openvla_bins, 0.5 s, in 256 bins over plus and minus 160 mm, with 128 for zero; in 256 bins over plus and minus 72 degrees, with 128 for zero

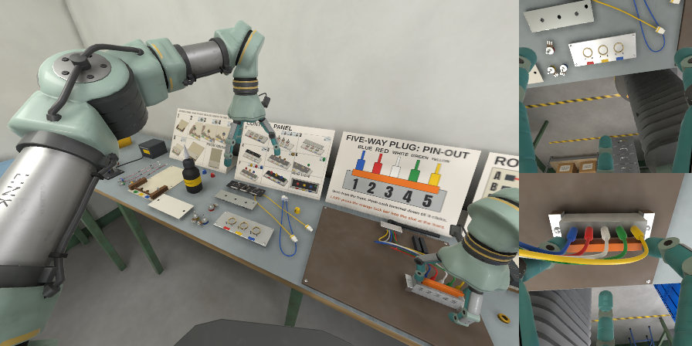R 428 276 412, 7 87 49, 56 38 -74, 82, tips 0 -51 147, 43 26 147, -39 23 146. L -32 -65 513, 0 84 54, 100 5 -8, 142, tips 0 82 147, 71 -41 147, -71 -41 147. Base. Camera 517, 0 -84 -54

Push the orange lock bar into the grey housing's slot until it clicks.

128 128 128 128 128 128 120 128 126 127 130 130 128 126 128 128 128 128 128 128 128 128 255 128 128 128 128 128 128 128 128 128 128 128 128
